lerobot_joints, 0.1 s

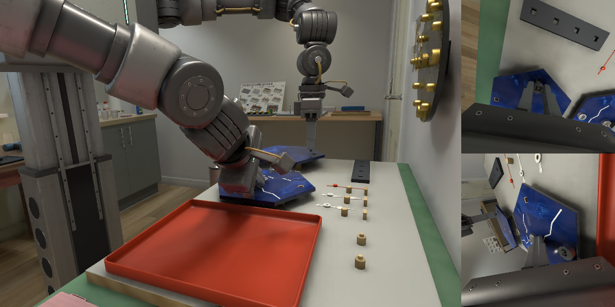R joints 70 15 -108 85 -21 11 -33, 466 85 55, -13 77 -62, 12 -61 -78, 0. L joints 94 45 -122 103 -61 -3 -17, 480 345 80, -1 -1 -100, 27 -96 1, 19. Torso joints 841. Base. Camera 737 -382 234, -57 79 -22, 82 57 -5
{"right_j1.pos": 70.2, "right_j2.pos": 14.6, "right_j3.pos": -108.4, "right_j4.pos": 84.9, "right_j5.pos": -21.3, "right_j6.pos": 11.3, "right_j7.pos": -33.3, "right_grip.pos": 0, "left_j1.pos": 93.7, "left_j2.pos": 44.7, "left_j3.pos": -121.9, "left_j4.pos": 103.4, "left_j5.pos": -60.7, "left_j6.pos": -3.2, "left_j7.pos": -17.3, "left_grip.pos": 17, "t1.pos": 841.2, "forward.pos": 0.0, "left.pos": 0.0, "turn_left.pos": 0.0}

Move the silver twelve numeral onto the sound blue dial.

{"right_j1.pos": 69.6, "right_j2.pos": 13.6, "right_j3.pos": -109.0, "right_j4.pos": 83.5, "right_j5.pos": -21.8, "right_j6.pos": 10.6, "right_j7.pos": -33.3, "right_grip.pos": 0, "left_j1.pos": 93.1, "left_j2.pos": 44.1, "left_j3.pos": -121.9, "left_j4.pos": 100.7, "left_j5.pos": -60.2, "left_j6.pos": -2.3, "left_j7.pos": -19.0, "left_grip.pos": 0, "t1.pos": 840.3, "forward.pos": 0.0, "left.pos": 0.0, "turn_left.pos": 0.0}
